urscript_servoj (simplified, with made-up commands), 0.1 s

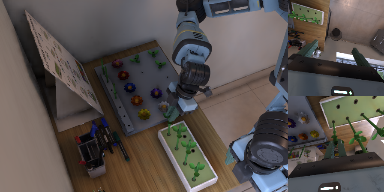R joints 74 39 -78 110 50 -85 69, 477 -164 189, 35 0 -94, 0 100 0, 13. L joints 119 35 -90 83 -75 103 -130, 501 208 466, 0 0 -100, 0 100 0, 110. Torso joints 508. Base. Camera 812 362 1178, -24 -53 -81, -91 41 -1
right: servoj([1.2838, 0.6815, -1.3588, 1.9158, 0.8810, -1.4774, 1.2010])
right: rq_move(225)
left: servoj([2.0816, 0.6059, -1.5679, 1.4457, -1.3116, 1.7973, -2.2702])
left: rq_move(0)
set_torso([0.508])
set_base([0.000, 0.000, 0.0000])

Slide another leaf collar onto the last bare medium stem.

right: servoj([1.2647, 0.6846, -1.4000, 1.8967, 0.8479, -1.4252, 1.2111])
right: rq_move(255)
left: servoj([2.0833, 0.6065, -1.5671, 1.4465, -1.3113, 1.7981, -2.2699])
set_base([0.000, 0.000, 0.0004])
